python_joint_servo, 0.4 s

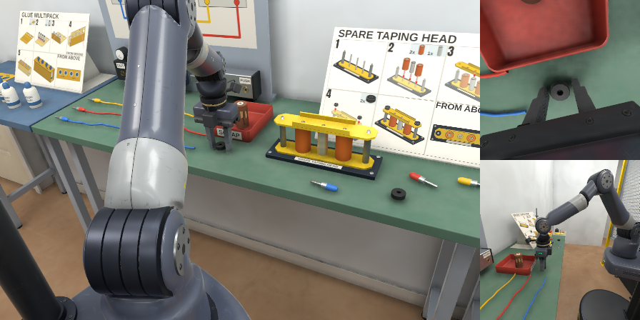R joints -37 55 65 0 59 -162, 504 337 17, 0 0 -100, 32 -95 0, 40. Torso joints 470. Camera -81 -358 565, 57 61 -56, 68 -72 -9
arm.servo_j([-0.650, 0.962, 1.143, -0.003, 1.034, -2.821])
arm.gripper.move(0.040)
torso.move(0.470)

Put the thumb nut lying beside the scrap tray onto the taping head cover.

arm.servo_j([-0.650, 0.967, 1.141, -0.003, 1.033, -2.820])
arm.gripper.move(0.000)
